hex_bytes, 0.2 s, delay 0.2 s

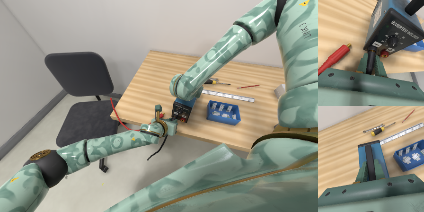R 151 399 411, 34 67 66, 89 0 -46, 20. L 71 523 305, 51 60 62, 86 -26 -45, 20. Camera 1406, 0 79 61, 100 0 0

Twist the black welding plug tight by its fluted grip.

800800800800800800FFF7FC8038059187F9959FF5
